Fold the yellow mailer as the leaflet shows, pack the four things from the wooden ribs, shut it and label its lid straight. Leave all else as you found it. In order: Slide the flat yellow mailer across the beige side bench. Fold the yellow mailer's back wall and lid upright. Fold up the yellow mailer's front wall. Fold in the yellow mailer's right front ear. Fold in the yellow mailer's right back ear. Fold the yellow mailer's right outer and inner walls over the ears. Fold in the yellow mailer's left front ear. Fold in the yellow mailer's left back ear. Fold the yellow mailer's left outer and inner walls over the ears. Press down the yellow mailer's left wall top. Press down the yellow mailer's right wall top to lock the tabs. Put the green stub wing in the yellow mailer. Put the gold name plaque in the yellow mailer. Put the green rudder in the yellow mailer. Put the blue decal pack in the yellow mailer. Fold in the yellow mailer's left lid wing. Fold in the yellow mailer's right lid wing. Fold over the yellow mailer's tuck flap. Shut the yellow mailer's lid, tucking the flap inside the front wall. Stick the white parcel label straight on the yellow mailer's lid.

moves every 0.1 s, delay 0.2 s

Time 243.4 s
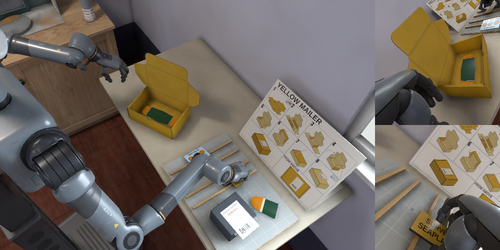C554 R540786394500600500585500552022t517519608i526572610m506544575r487540567e449738326 L419753498500600500401500484036t516480623i526427624m506427624r485427621e305695494

R500495500
R499489500t501505499i500496499m500500497r500500497
R500484500t500504499m500500497r500500497
R500480500m500500497r500500497
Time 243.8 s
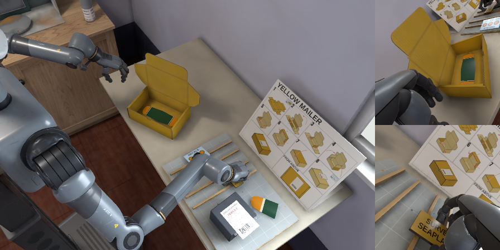C554 R540784394500600500585500552022t517519608i526572609m506544572r487540564e449738326 L419753498500600500401500484036t516480623i526427624m506427624r485427621e305695494

R500471500m500500497r500500497
R500464500
R500457500m500500497r500501498
R499456500
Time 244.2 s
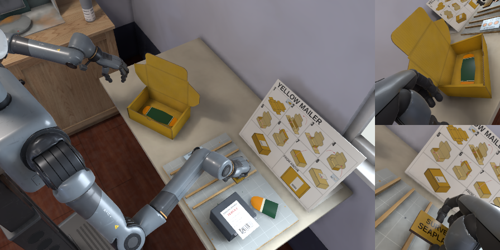C554 R540774394500600500585500552021t517520607i526572609m506544569r487540561e450736324 L419753498500600500401500484036t516480623i526427624m506427624r485427621e305695494

R499471500
R500490500m500501498r500501498
hold
hold
